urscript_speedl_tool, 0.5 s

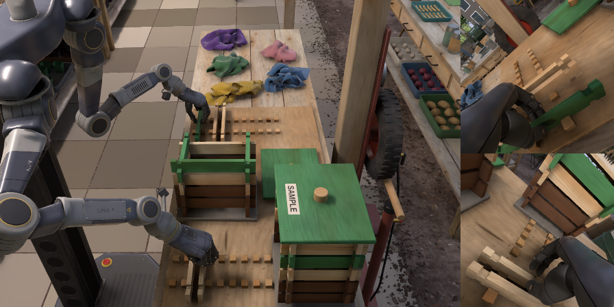R -110 951 725, 4 100 0, 100 -4 -2, 15, tips 15 32 124, 24 62 125, 6 62 126, -10 40 66, -21 39 59. L -156 974 1407, 5 100 0, -100 5 3, 10, tips 15 -35 125, 24 -60 125, 6 -60 125, -10 -41 66, -22 -39 59. Base. Camera 1025, -2 63 78, 100 3 0

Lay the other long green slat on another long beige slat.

speedl(in_tool([0.000, 0.000, 0.000, 0.00, 0.00, 0.00]), a=5) # right
rq_move(215) # right
set_thumb([0.000, 0.000, 0.000]) # right
set_index([0.000, 0.000, 0.000]) # right
set_middle([0.000, 0.000, 0.000]) # right
set_ring([0.000, 0.000, 0.000]) # right
set_little([0.000, 0.000, 0.000]) # right
speedl(in_tool([0.065, -0.025, -0.100, 0.00, 0.02, 0.44]), a=5) # left
rq_move(255) # left
set_thumb([0.002, -0.012, -0.005]) # left
set_index([-0.003, 0.005, -0.002]) # left
set_middle([0.002, 0.005, -0.003]) # left
set_ring([0.000, -0.001, -0.009]) # left
set_little([0.001, -0.001, -0.007]) # left
set_base([0.000, 0.000, 0.000])
